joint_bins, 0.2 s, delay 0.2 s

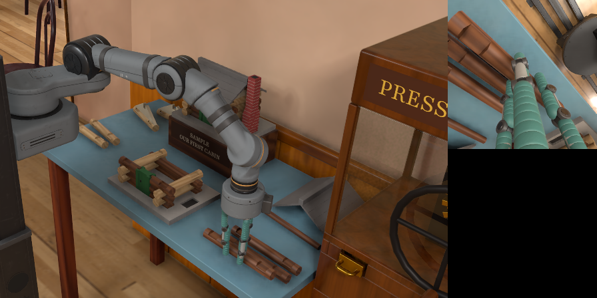R joints 15 66 77 51 -17 60 -7, 291 -524 56, 0 0 -100, -100 -1 0, 39. Torso joints 863. Base. Camera -585 -1221 997, 65 57 -50, 69 -73 7

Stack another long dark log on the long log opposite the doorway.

92 156 107 156 131 118 141 58 128 128 128 128
